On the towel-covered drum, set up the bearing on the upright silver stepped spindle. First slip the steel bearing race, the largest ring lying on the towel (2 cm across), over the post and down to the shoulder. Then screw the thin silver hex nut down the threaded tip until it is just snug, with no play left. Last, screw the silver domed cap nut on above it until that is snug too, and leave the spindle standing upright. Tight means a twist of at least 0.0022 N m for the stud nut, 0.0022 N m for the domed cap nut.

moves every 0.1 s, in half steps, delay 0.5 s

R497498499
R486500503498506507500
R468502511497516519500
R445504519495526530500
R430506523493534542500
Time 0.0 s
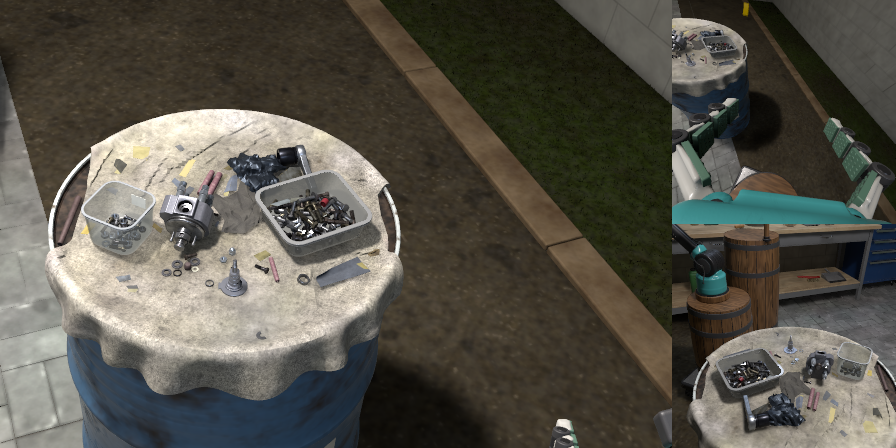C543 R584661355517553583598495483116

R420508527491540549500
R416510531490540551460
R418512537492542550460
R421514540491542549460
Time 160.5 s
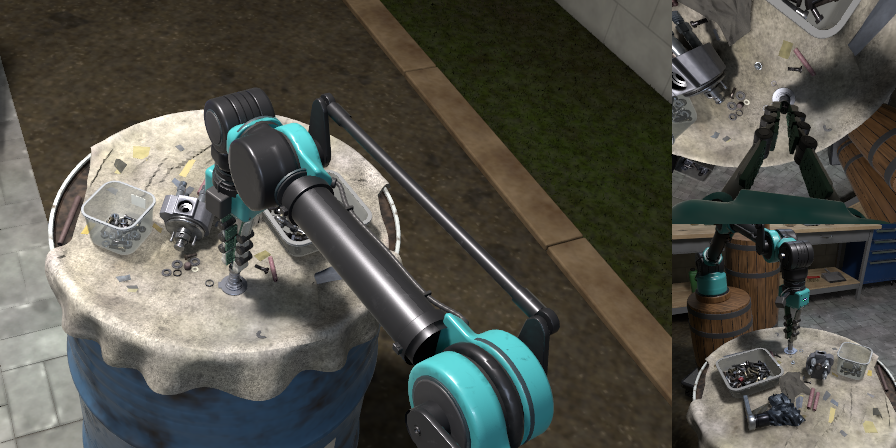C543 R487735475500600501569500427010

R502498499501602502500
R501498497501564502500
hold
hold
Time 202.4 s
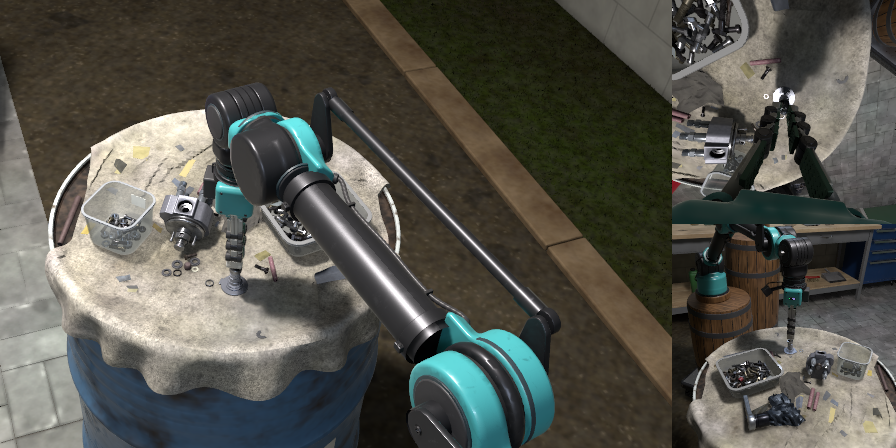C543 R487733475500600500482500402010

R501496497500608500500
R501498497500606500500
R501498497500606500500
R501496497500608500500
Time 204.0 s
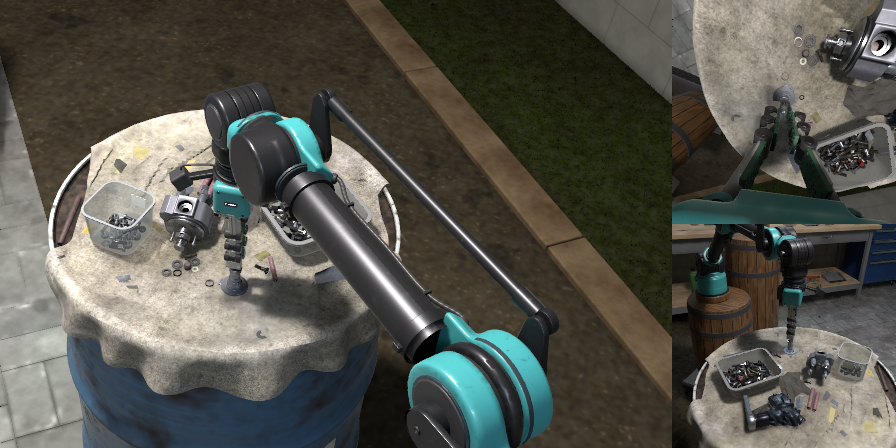C543 R487733475500600500525500597010

R502498499503500501507
hold
R501496497500500500500
hold
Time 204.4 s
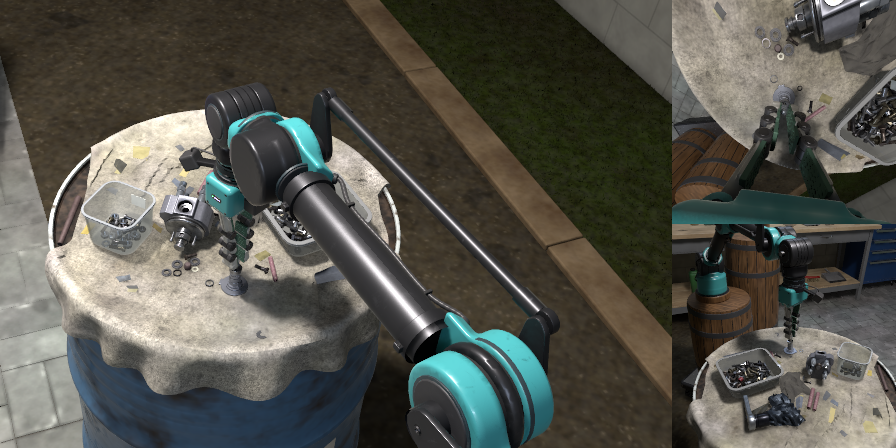C543 R487733475500600500564500577010

hold
hold
R501496497500498500500
R501496497500468500500
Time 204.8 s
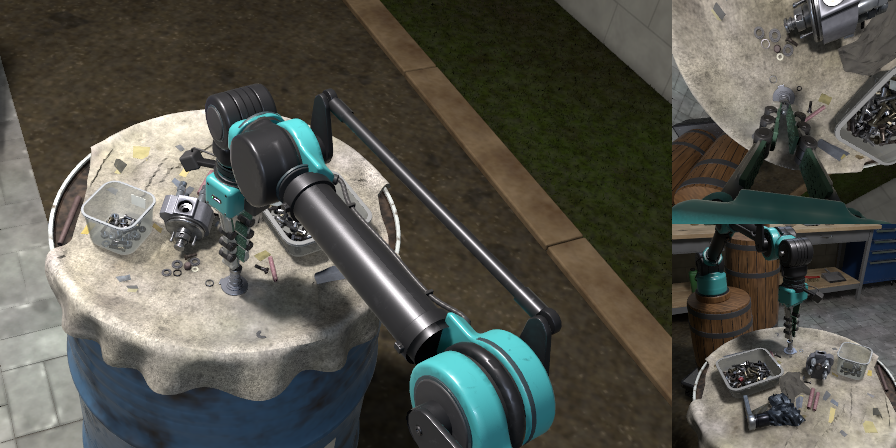C543 R487734475500600500564500576010

R501496497500424500500
R501496497500400500500
R501496497500394500500
R501494497500394500500
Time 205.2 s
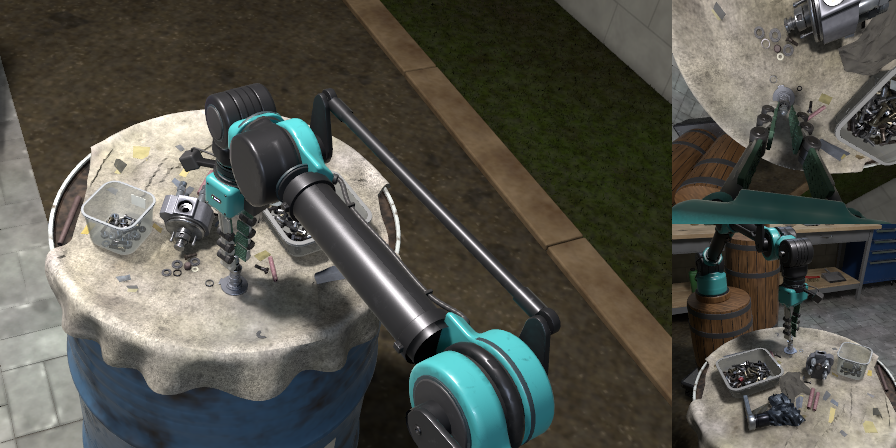C543 R487734475500600500564500577017

R502494499500392500500
R502496499500392500500
R501496497500394500500
R501496497502394499500
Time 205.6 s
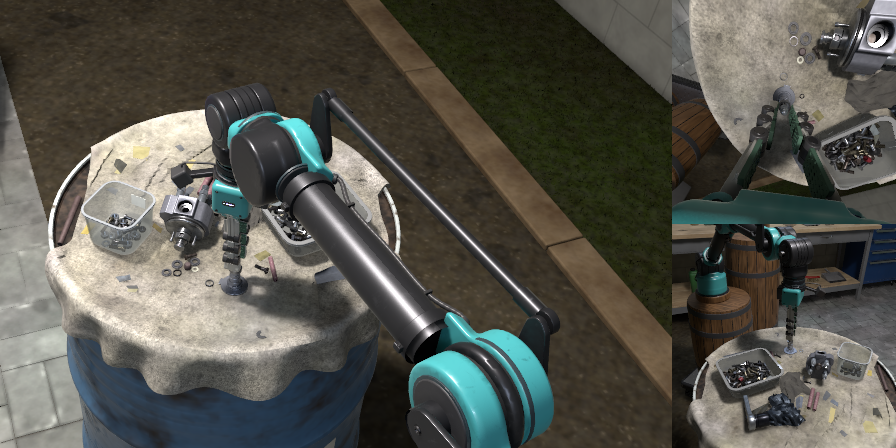C543 R487734475500600500513500599017

R501496497502392499500
R501496497500392500500
R501496497500392500500
R501496497500394500500
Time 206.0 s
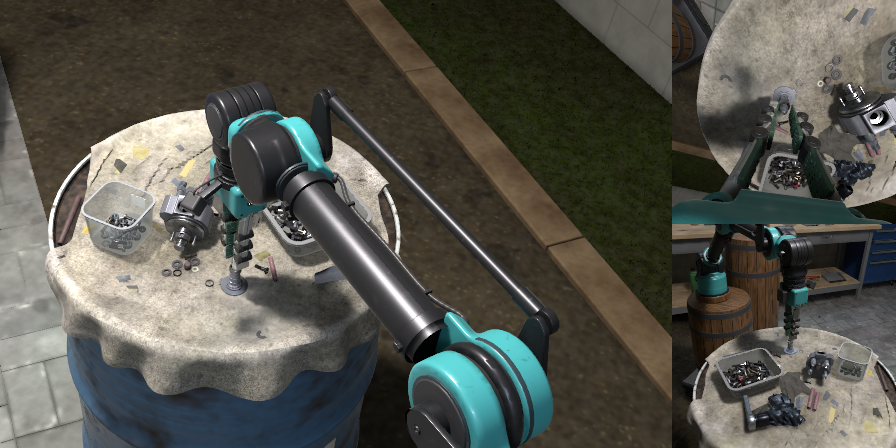C543 R487733475500600500438500578017

R501496497500394500500
R501496497500392500500
R501496497500392500500
R501496497500394500500
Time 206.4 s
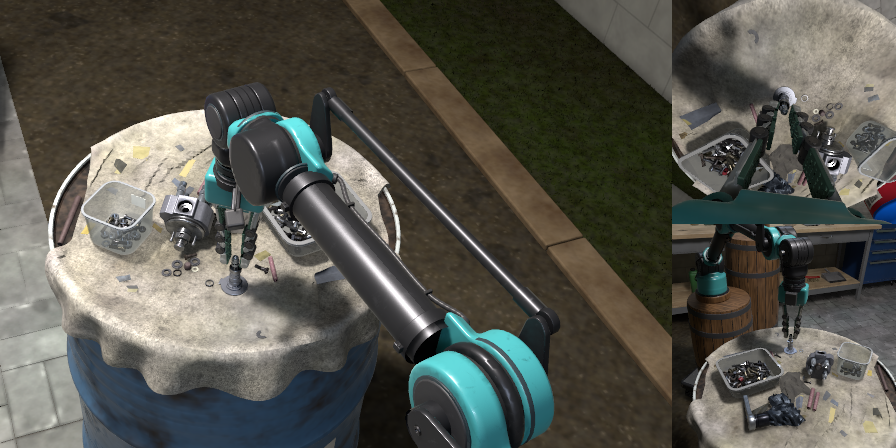C543 R487733475500600500400500509017

R502496499502394499500
R502496499502392499500
R501496497500392500500
R501496497500394500500
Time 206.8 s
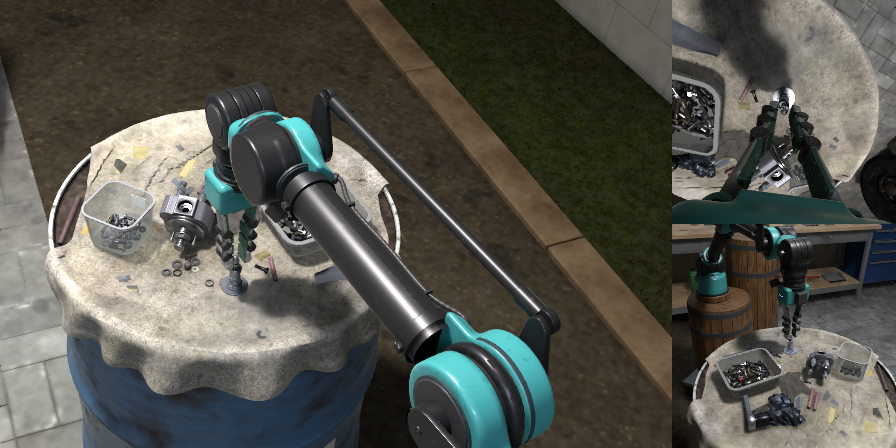C543 R487733475500600500425500434017

R501496497500394500500
R501496497500392500500
R501496497500392500500
R501496497502394499500
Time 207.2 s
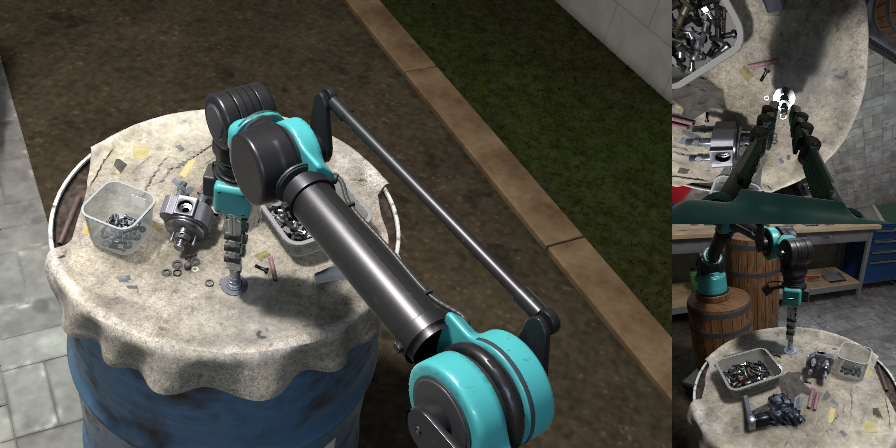C543 R487733475500600500495500400017

R501496497502394499500
R501496497500424500500
R501496497500468500500
hold
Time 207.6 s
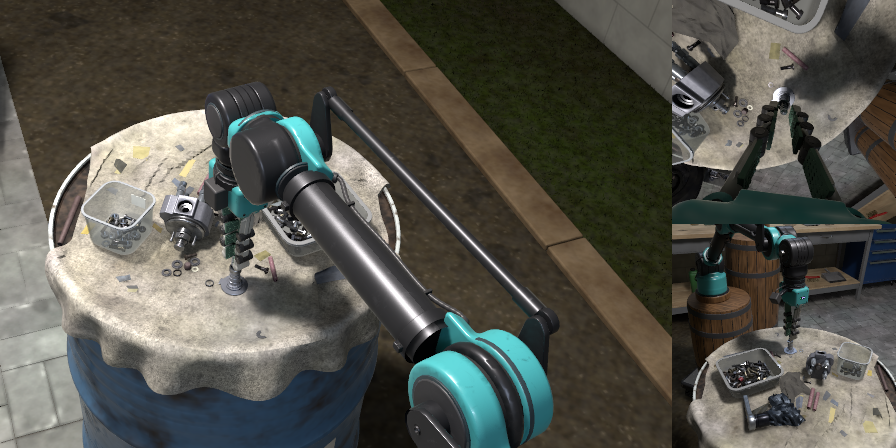C543 R487733475500600500569500427017

hold
R502496499500500500491
hold
hold
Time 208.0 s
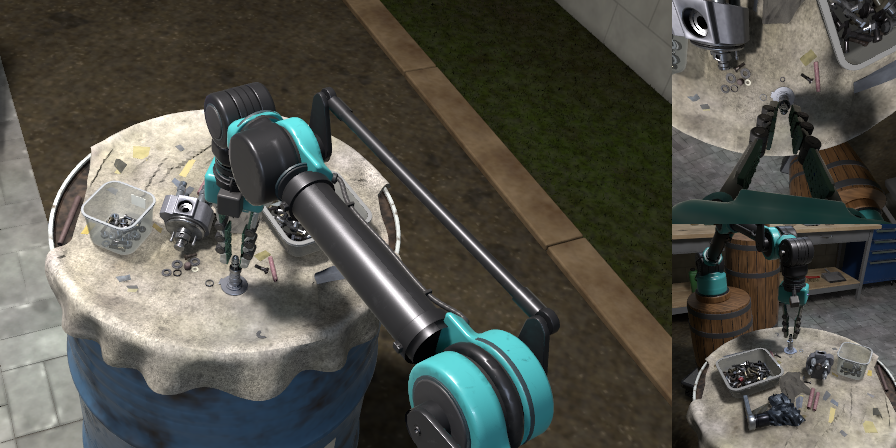C543 R487733475500600500598500482017

hold
hold
hold
R501496497500514500500
R501498497501554502497
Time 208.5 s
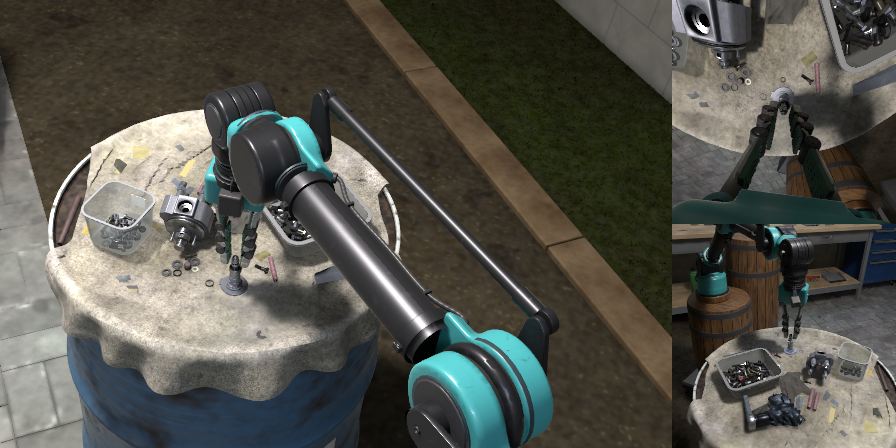C543 R487733475500600500599500483017

R501500497501590502500
R501498497500604500500
R501498497500606500500
R501498497500608500500
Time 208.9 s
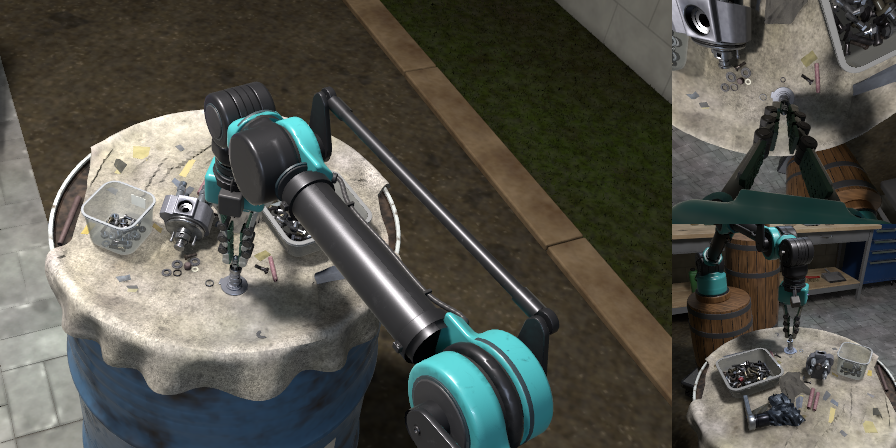C543 R487733475500600500599500483010

R501498497500608500500
R499498498500608500500
R501498497501608502500
R502498499501606502500
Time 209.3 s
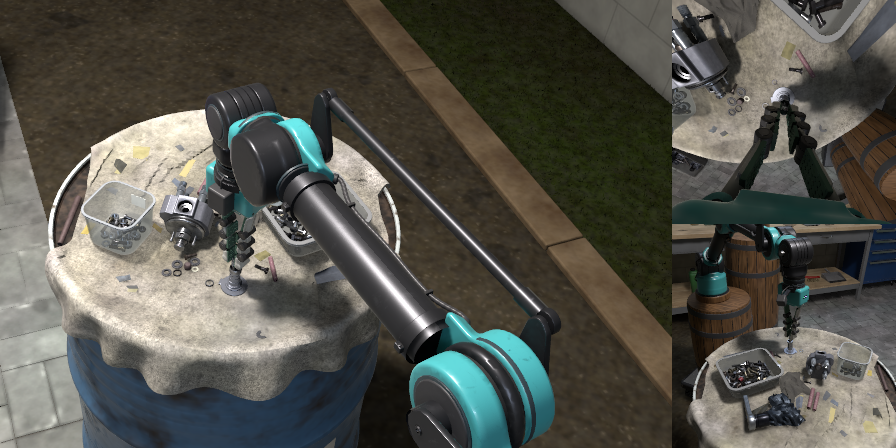C543 R487733475500600500574500433010

R502498499500606500500
R502498499500608500500
R501498497500608500500
R501498497500606500500
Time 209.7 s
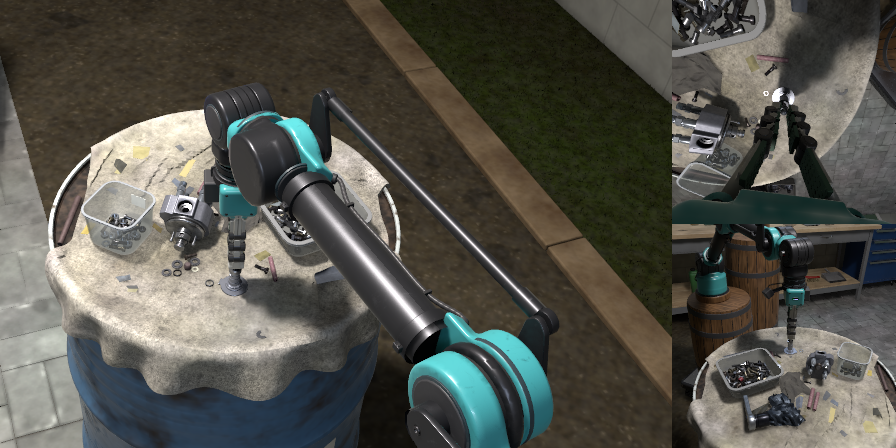C543 R487733474500600500502500400010

R501498497500606500500
R502498499500608500500
R502498499500608500500
R502498499500606500500
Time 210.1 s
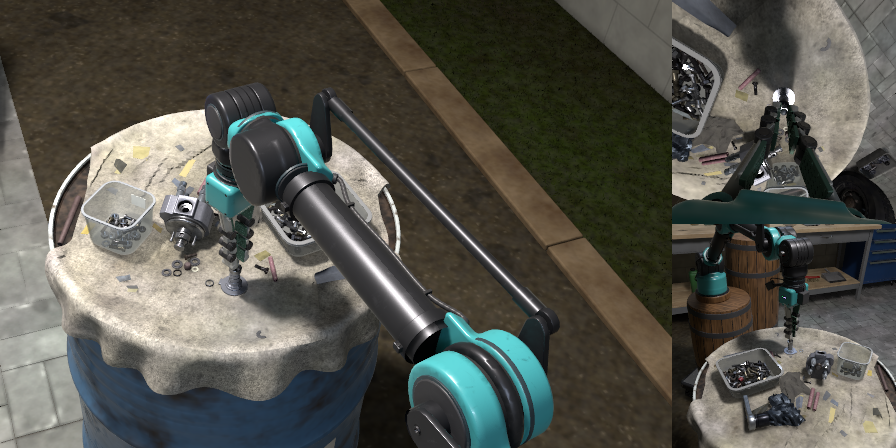C543 R487733475500600500429500429010

R501498497500606500500
R501498497500608500500
R501498497502608499500
R502498499502608499500
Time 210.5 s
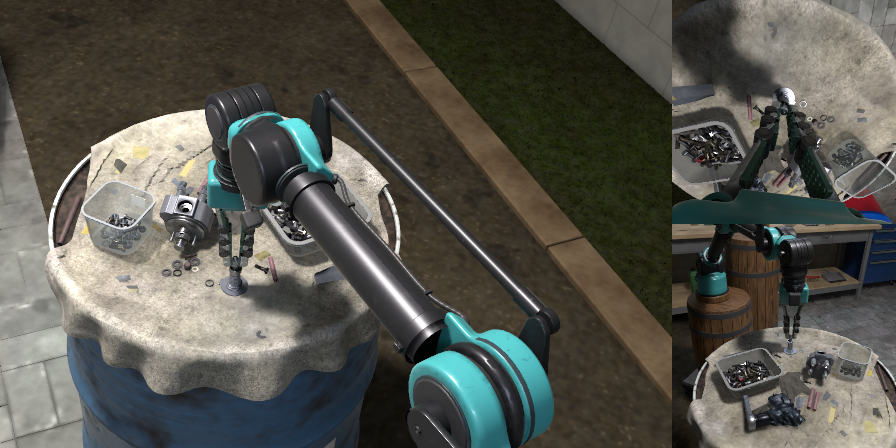C543 R487733475500600500400500502010

R502498499500606500500
R504498499500606500500
R503498497500608500500
R501498497500608500500
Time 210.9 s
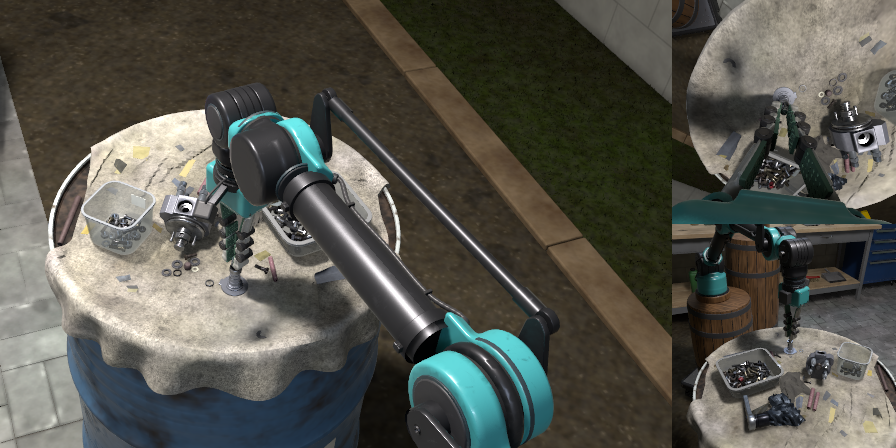C543 R487734475500600500432500573010

R501498497500594500500
R501498497500554500500
hold
hold
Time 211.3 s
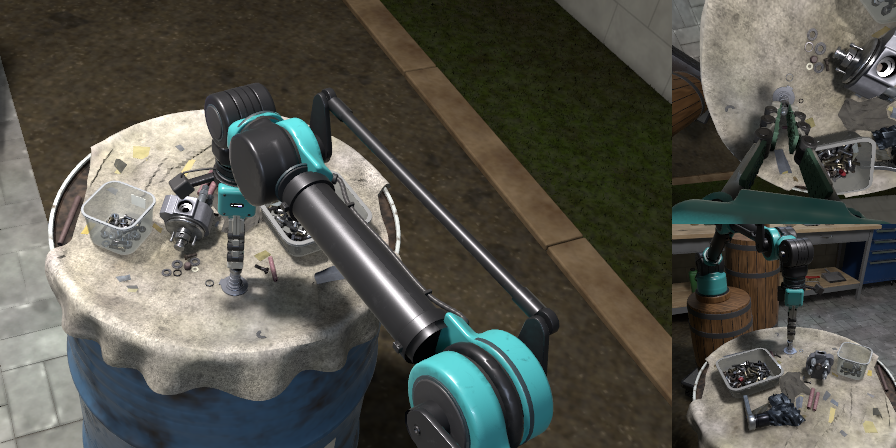C543 R487734475500600500505500600010

R501498497500498500507
hold
hold
hold
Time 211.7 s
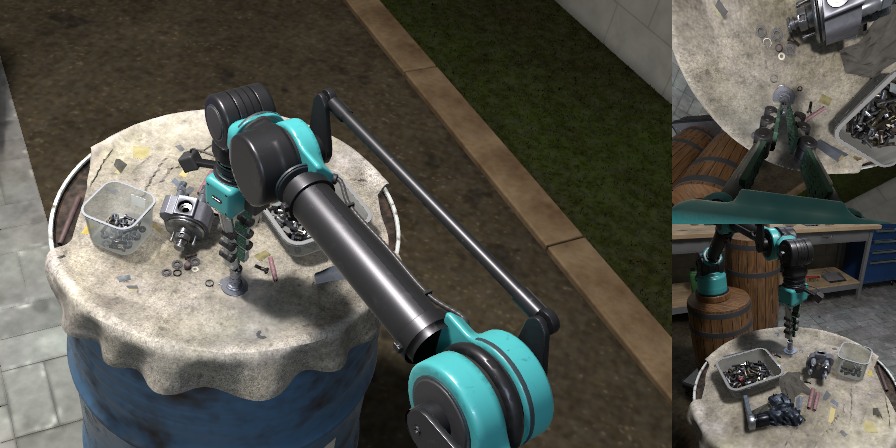C543 R487734475500600500564500577010

hold
hold
hold
R501496497500468500500
R501496497500424500500
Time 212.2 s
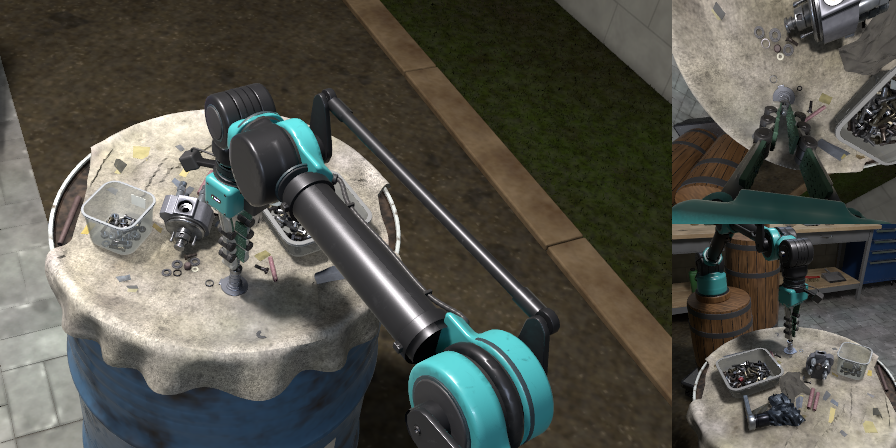C543 R487734475500600500565500576013

R501494497500400500500
R502494499500394500500
R502496499500392500500
R501496497500392500500
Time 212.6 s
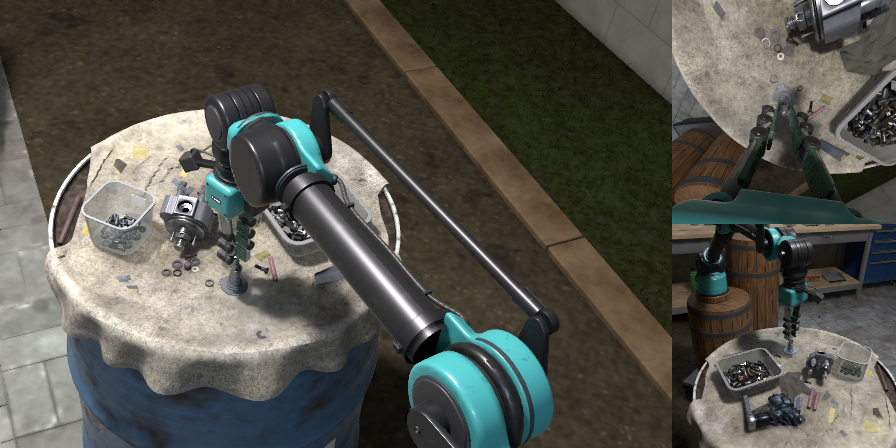C543 R487734475500600500564500577017

R501496497500394500500
R501494497500394500500
R501496497500392500500
R501496497500392500500
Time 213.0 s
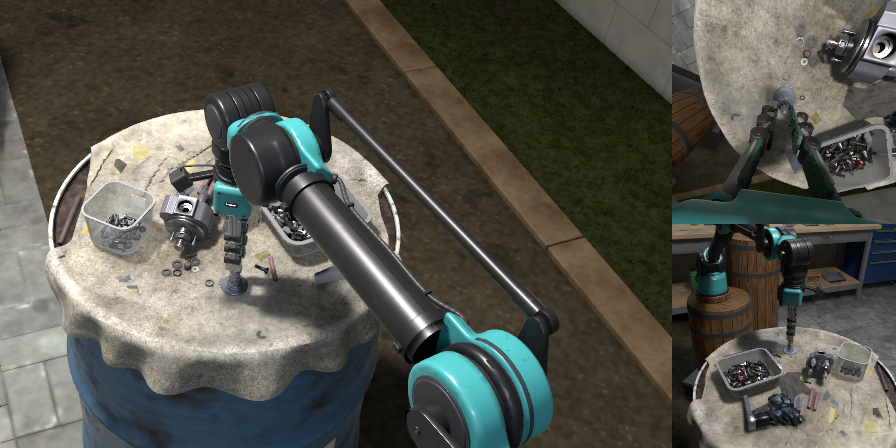C543 R487734475500600500503500600017

R501496497500394500500
R501496497500394500500
R501496497500392500500
R501496497500392500500
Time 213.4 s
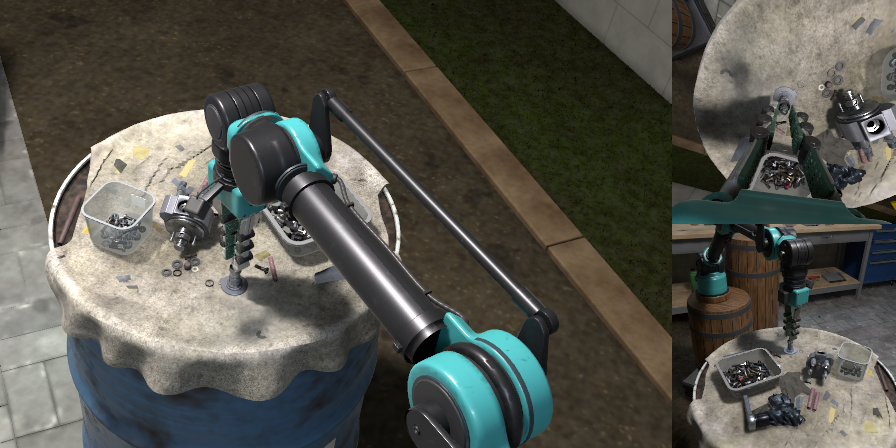C543 R487733475500600500430500572017

R501496497500394500500
R502496499500394500500
R502496499500392500500
R501496497500392500500
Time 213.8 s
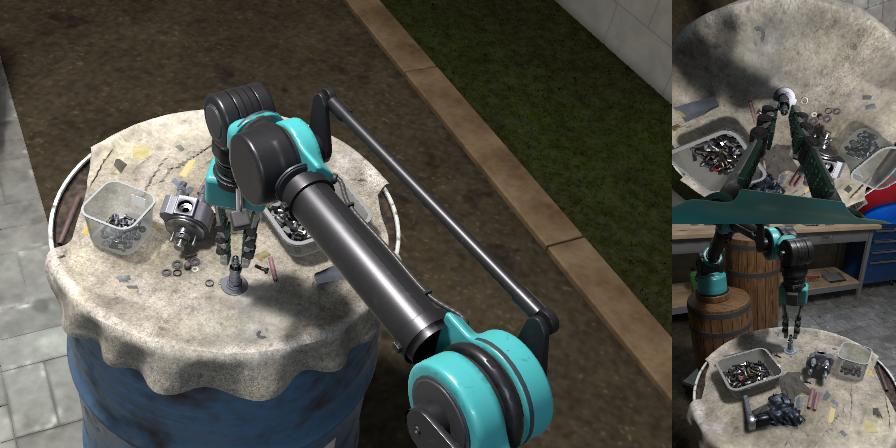C543 R487733475500600500400500499017

R501496497500394500500
R501496497500394500500
R501496497501392502500
R501496497501392502500
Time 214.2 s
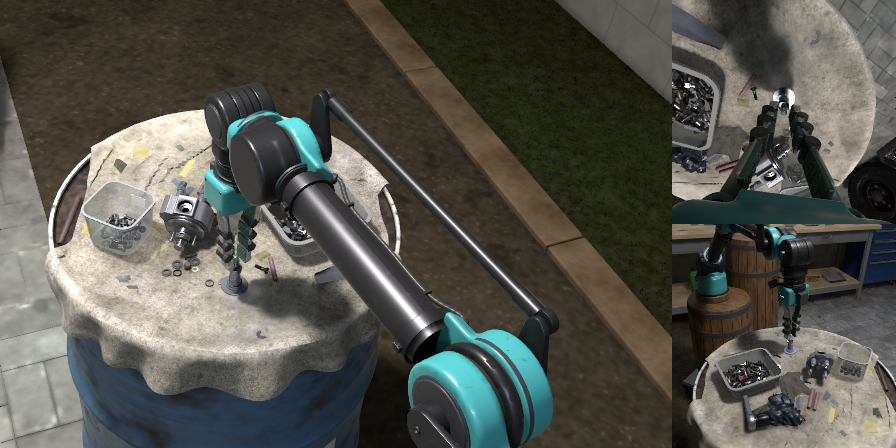C543 R487733475500600500431500427017

R501496497502394499500
R501496497502394499500
R501496497500392500500
R502496499500394500500
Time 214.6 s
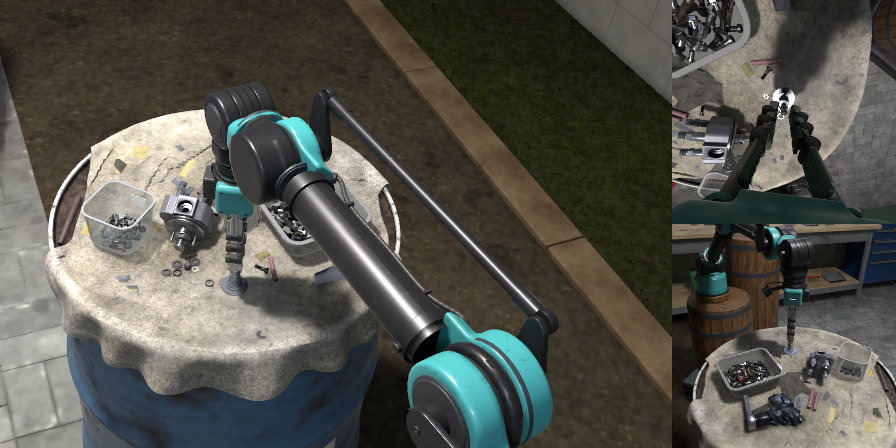C543 R487733475500600500505500400017

R501496497500424500500
R501496497500468500500
hold
hold
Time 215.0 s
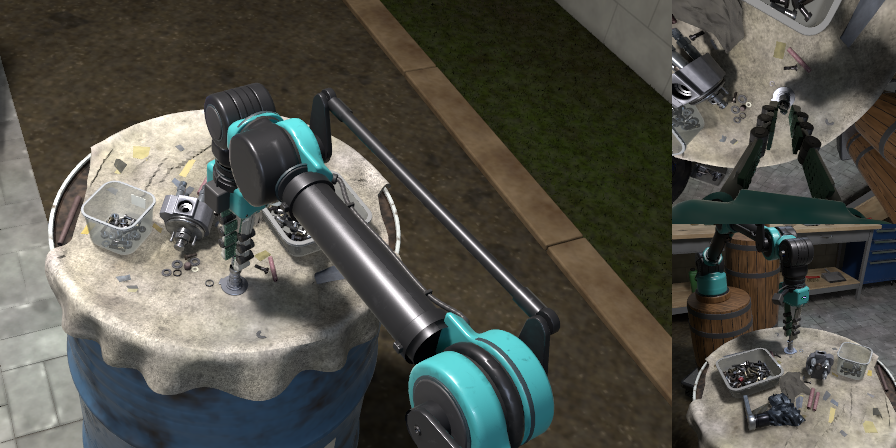C543 R487733475500600500575500434017

R501496497500500500491
hold
hold
hold
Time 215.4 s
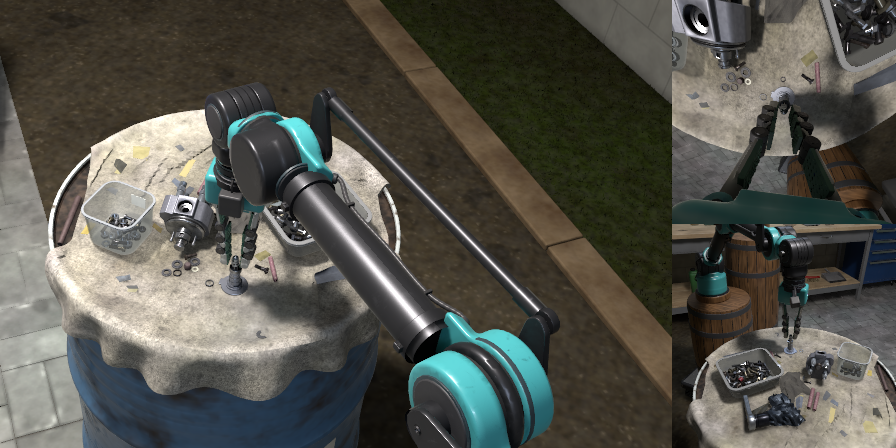C543 R487733475500600500598500483017

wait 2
R501496497500514500500
R501498497500554500500
R501500497500588500500
R501500497500602500500
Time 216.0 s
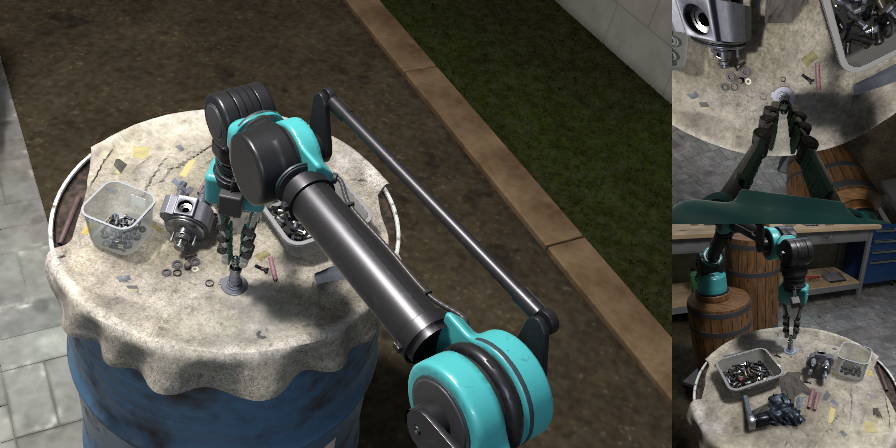C543 R487733475500600500598500483011

R502498499500606500500
R502498499502606499500
R501498497502606499500
R501498497500606500500
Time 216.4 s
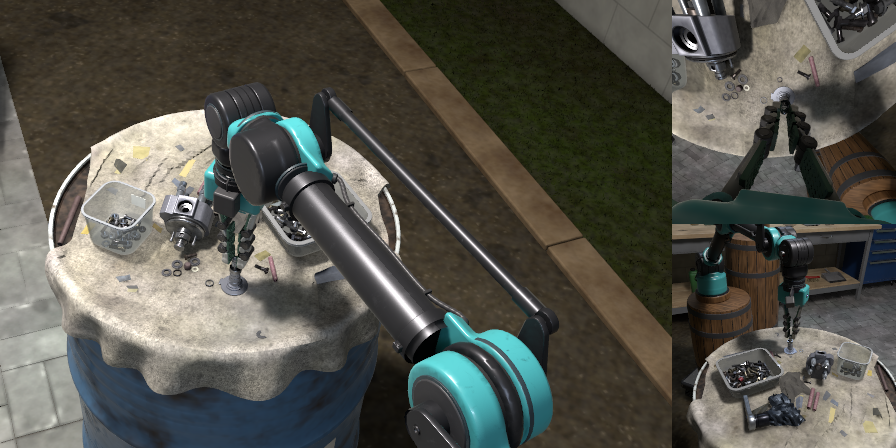C543 R487734475500600500590500457010

R501498497501606502500
R501498497500606500500
R501498497500606500500
R502498499500606500500
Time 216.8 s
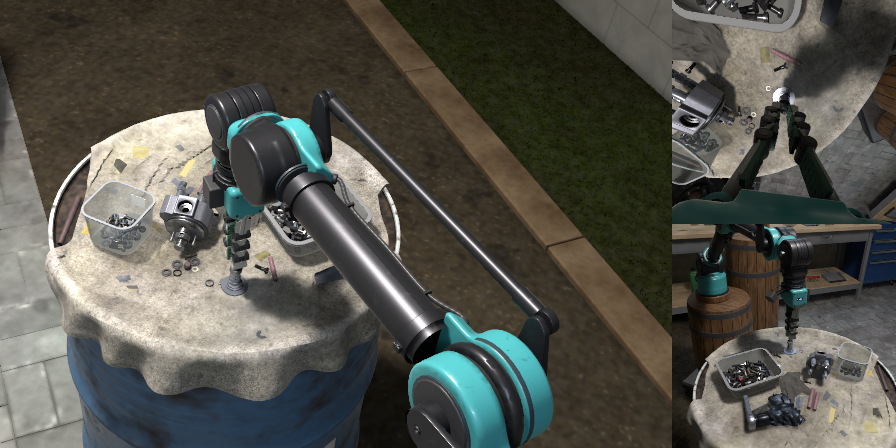C543 R487734475500600500533500406010

R501498497500606500500
R501498497500606500500
R501498497501606502500
R502498499501606502500
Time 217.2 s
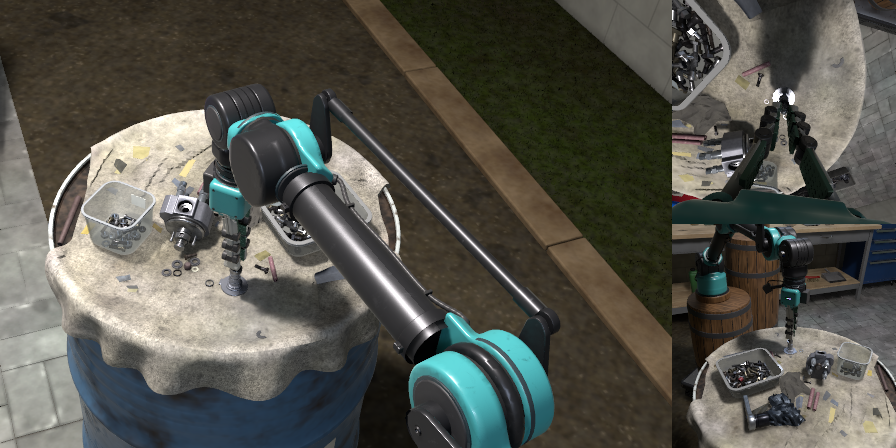C543 R487734475500600500456500410010

R502498499500606500500
R501498497500606500500
R501498497500606500500
R501498497500606500500
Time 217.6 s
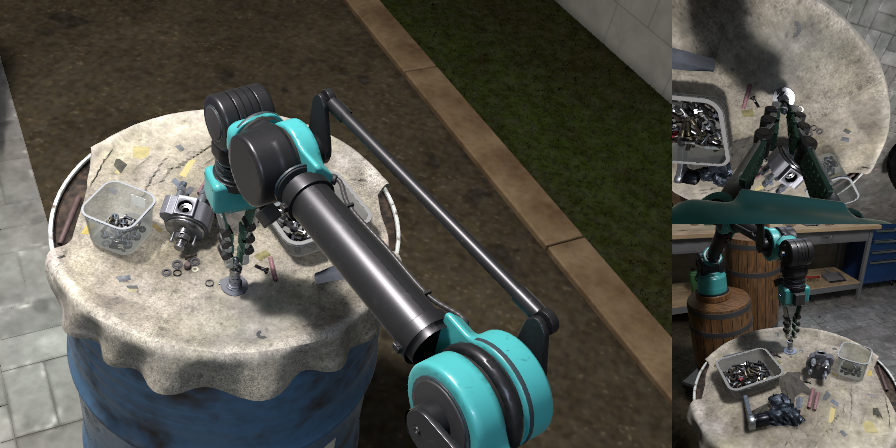C543 R487734475500600500405500469010

R501498497500606500500
R501498497500606500500
R501498497501606502500
R501498497501606502500
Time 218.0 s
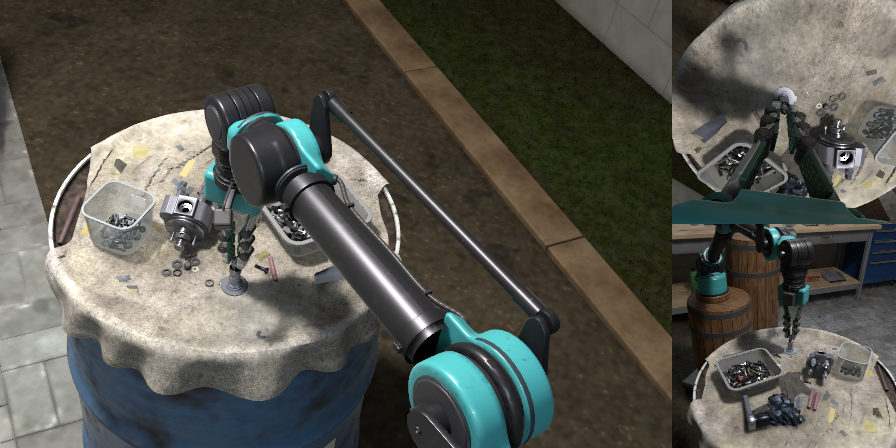C543 R487734475500600500411500546010

R501498497500594500500
R501498497500554500500
hold
hold
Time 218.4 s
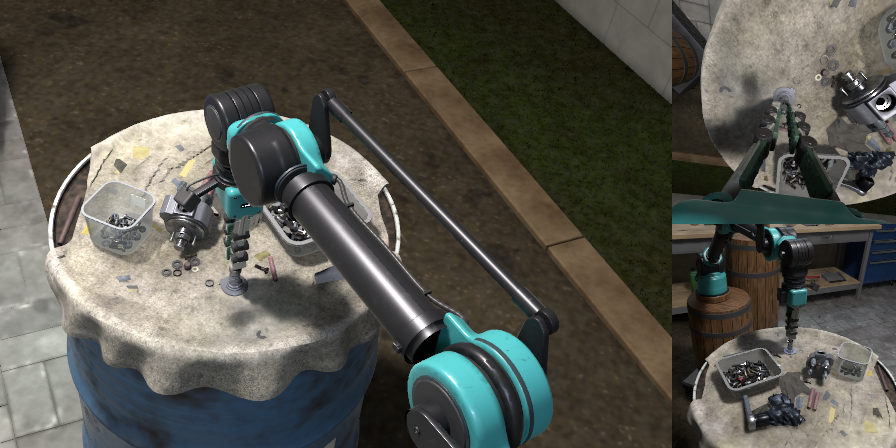C543 R487734475500600500471500596010

R502496499
R502494499500500500519
hold
hold
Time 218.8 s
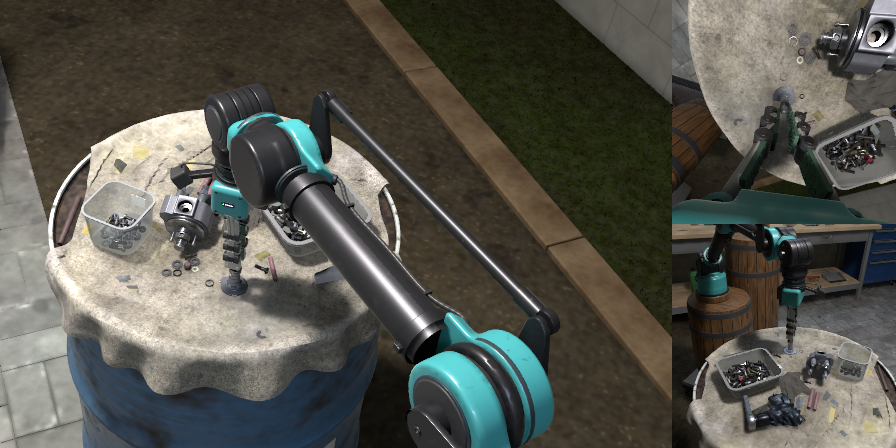C543 R487734474500600500525500597010

hold
hold
hold
hold
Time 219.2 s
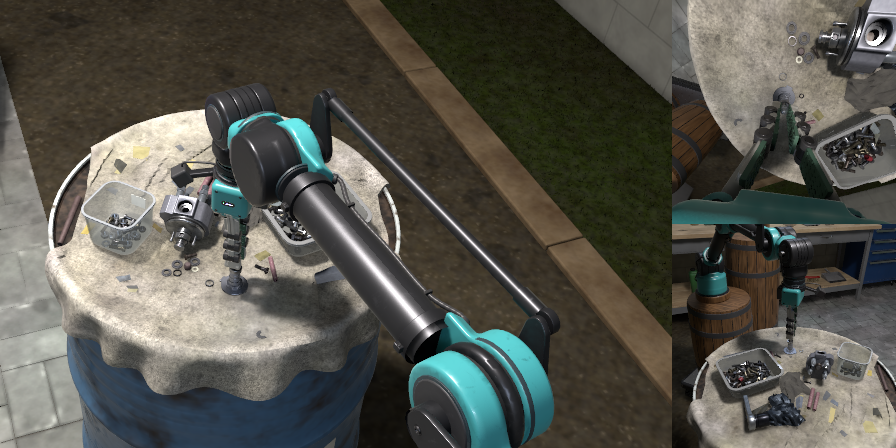C543 R487733475500600500525500597010

hold
hold
hold
R501474497
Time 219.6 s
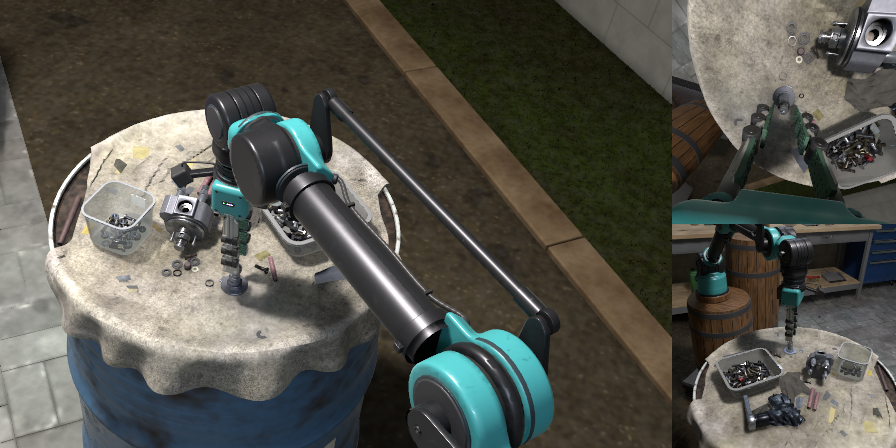C543 R487734475500600500525500597029

R502448495500500500515
R505428490506500504500
R509420486514500508500
R516416476520500513500
R518420469526500516500
R519426467528500517500
R516434470526500516500
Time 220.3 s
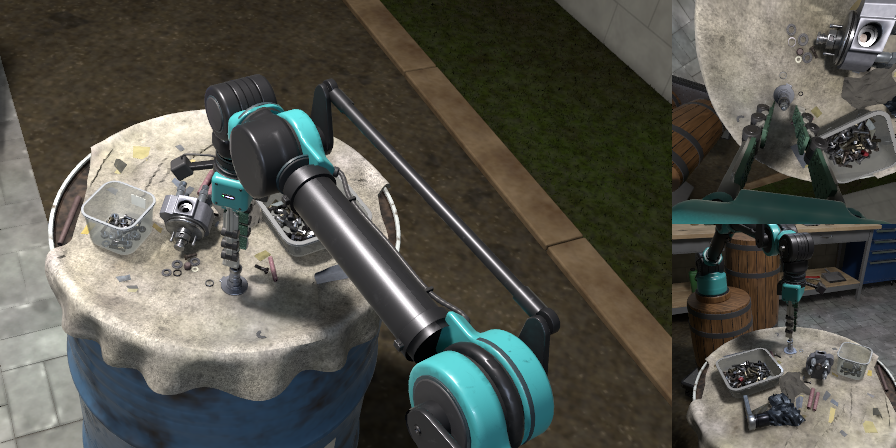C543 R487728475500600500525500597029

R513450480517500510500
R509468486511500506500
R505484491
hold
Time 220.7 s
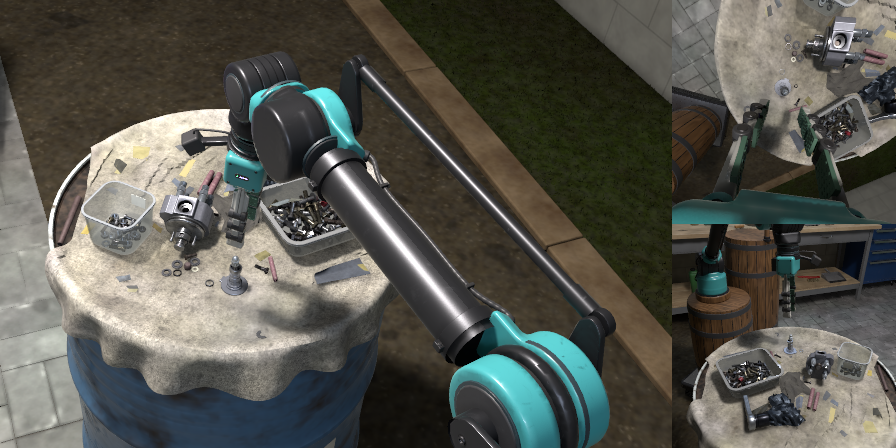C543 R490712470492599513525489596044

hold
hold
hold
hold
